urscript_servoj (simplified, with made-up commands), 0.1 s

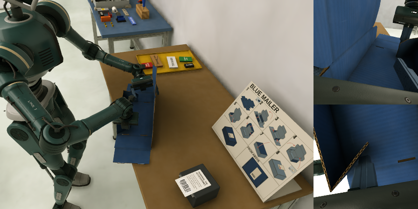R joints 61 39 -82 95 -100 65 -39, 455 -103 891, 0 36 -93, 100 1 0, 0. L joints 23 29 -32 74 -55 52 -102, 527 96 933, 34 -94 -10, -94 -33 -12, 110. Torso joints 478. Base. Camera 601 -931 1763, -1 75 -66, 100 6 4
right: servoj([1.0713, 0.6872, -1.4272, 1.6503, -1.7366, 1.1290, -0.6837])
right: rq_move(255)
left: servoj([0.3973, 0.5101, -0.5515, 1.2972, -0.9596, 0.9000, -1.7735])
left: rq_move(1)
set_torso([0.478])
set_base([0.000, 0.000, 0.0000])

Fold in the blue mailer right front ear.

right: servoj([1.0718, 0.6809, -1.4269, 1.6382, -1.7318, 1.1315, -0.6906])
left: servoj([0.3706, 0.4782, -0.5261, 1.2636, -0.9563, 0.9108, -1.8866])
left: rq_move(0)
set_torso([0.477])
set_base([0.000, 0.000, -0.0002])
